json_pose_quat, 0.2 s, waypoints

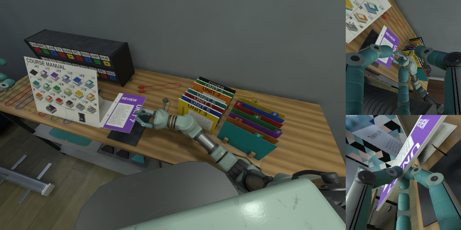R 533 51 129, 46 89 0, 3 -2 -100, 0, tips 0 -10 146, 5 4 145, -5 4 145. L 491 339 430, 58 -65 -49, 38 -31 87, 40, tips 0 28 147, 24 -14 146, -24 -14 146. Base. Head -13 52. Camera 98 -15 652, 60 -14 -79, -23 -97 0
{"right": {"position": [0.533, 0.051, 0.129], "rotation": [0.684, -0.689, 0.155, -0.182], "gripper": 0.000, "thumb": [0.000, -0.010, 0.146], "index": [0.005, 0.004, 0.145], "middle": [-0.005, 0.004, 0.145]}, "left": {"position": [0.491, 0.339, 0.430], "rotation": [0.480, 0.793, 0.339, 0.162], "gripper": 0.040, "thumb": [0.000, 0.028, 0.147], "index": [0.024, -0.014, 0.146], "middle": [-0.024, -0.014, 0.146]}, "base": [0.000, 0.000, 0.000], "head": [-0.228, 0.909]}

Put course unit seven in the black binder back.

{"right": {"position": [0.533, 0.044, 0.094], "rotation": [0.684, -0.681, 0.183, -0.186], "gripper": 0.040, "thumb": [0.000, 0.019, 0.124], "index": [-0.028, -0.017, 0.111], "middle": [0.028, -0.016, 0.111]}, "left": {"index": [0.024, -0.014, 0.147], "middle": [-0.024, -0.014, 0.147]}}
